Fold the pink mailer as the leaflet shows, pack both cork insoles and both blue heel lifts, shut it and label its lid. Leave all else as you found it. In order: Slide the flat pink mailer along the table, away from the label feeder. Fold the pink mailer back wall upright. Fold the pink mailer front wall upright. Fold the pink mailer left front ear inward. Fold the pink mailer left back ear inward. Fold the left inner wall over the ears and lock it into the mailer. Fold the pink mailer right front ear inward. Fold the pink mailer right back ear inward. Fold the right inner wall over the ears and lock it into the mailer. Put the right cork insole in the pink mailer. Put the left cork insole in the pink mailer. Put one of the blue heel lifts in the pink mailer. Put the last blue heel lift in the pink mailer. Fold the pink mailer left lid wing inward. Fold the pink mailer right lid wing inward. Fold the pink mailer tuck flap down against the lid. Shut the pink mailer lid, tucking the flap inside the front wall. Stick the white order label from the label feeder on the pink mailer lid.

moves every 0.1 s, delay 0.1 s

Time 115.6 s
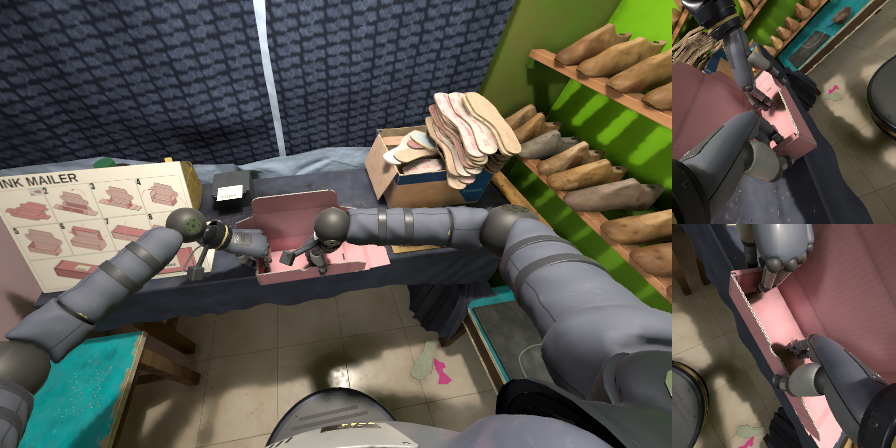C550 R492647336520595477445530578051t519542625i521605624m502611621r488607622l472604602e576585319 L450647340497600509401498483000t515464623i517447623m506455562r490457556l478458551e388596268 E490550

L501510501499500504500i506528483
L501510500499500503500
L500509500
hold
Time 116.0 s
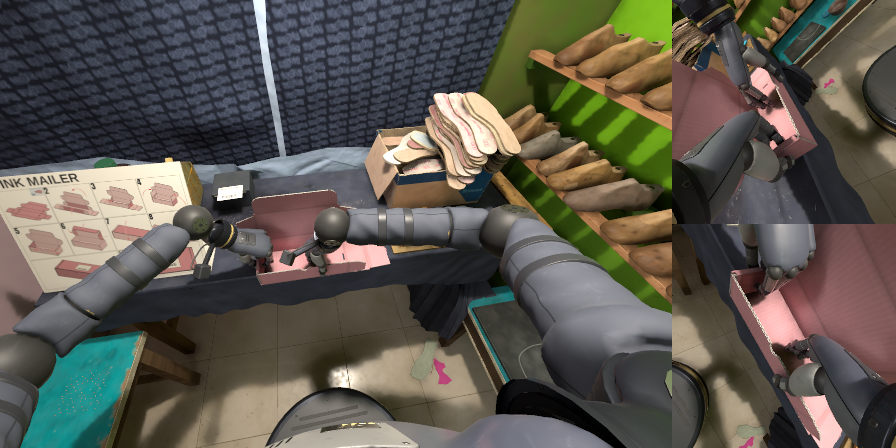C549 R492647337521595478445530578051t519542625i521605624m502611621r488607622l472604602e576585320 L450647341492599509402494483000t515465623i517448622m506455562r490457556l478458551e388596270 E490550

hold
L500511500t504469486i504521489
L500513500499501499500t503474489i503516492
L499515500t503478491i502513494
